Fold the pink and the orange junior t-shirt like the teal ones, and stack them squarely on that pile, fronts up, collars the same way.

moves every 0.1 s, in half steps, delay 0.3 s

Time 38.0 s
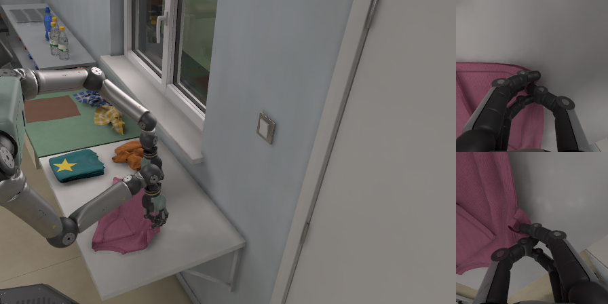C534 R463809572514599500599486496000t500502640i523489640m500515650r477490640e392773512 L452817642514599500599486496000t500500640i523504641m500485648r477502642e383709667

R456480499499500485500 L484492498499500485500t500486491i500501500m500523491r500502499
R454488498499500485500 L482494498499500485500
R453496500499500487500 L484496498499500485500r500503499
R453502500499500487500 L484498498499500485500t500486491i500501500
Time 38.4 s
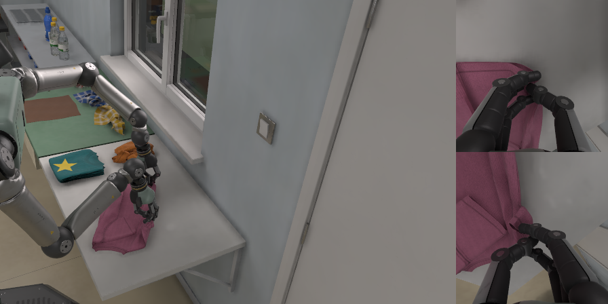C534 R454803572525597499597475496000t500502640i523488640m500515650r477489640e392775503 L449815642524597499597476496000t500499640i523505641m500484649r477503642e375708674

R453506500501500485500 L483502500499500485500
R453510500500500487500 L485502501501500485500
R453514500500500487500 L485502499501500485500
R455518500500500487500 L488502498499500487500
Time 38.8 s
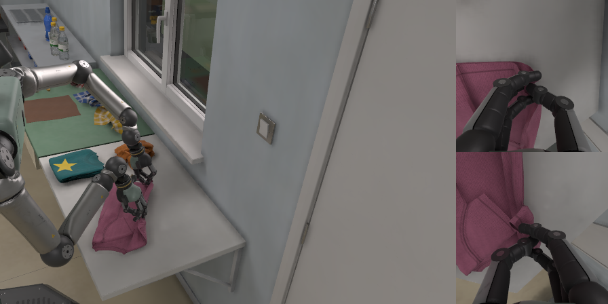C534 R445803572536593498593464496000t500502640i523488640m500515650r477489640e394774493 L446814642535594498593465496000t500499640i523506641m500484649r477504642e367708679

R458520499500500489500 L485504499498500489500
R460522500499500491500 L487504500500500489500
R460526500499500491500 L487506500500500489500
R462528499501500492500 L488508498500500489500
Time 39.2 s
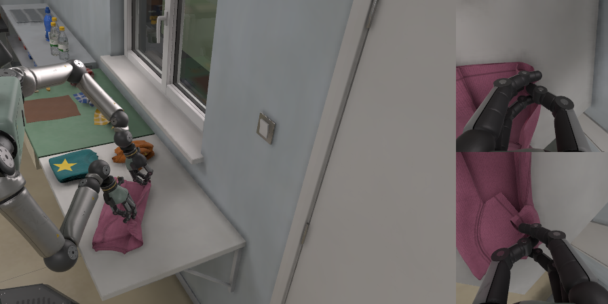C534 R435806572546589498589454496000t500502640i523488640m500515650r477489640e400771486 L443815642544590498589455496000t500499640i523506641m500484649r477504642e360710683

R467530498501500492500 L490508498501500492500
R470530500500500494500 L490508498500500494500
R477528500 L492508497500500494500
R482524498501500498500 L494506498500500496500
